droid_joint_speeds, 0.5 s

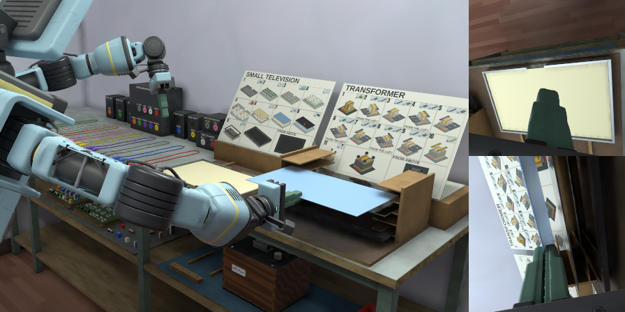R joints 89 84 -84 98 -61 -30 58, 613 -534 923, 100 -1 0, 0 0 -100, 1. L joints 134 3 -84 40 111 -96 17, 633 9 1047, -8 -32 -94, 40 86 -33, 0. Torso joints 358. Base. Camera -333 -1208 1353, 70 66 -28, 69 -72 3

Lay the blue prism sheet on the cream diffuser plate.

[-0.16, 0.28, -0.04, 0.47, 0.07, -0.26, -0.13, 1.00, 0.00, 0.00, 0.00, -0.01, 0.00, 0.00, 0.00, 1.00, 0.000, 0.000, 0.000, 0.000]
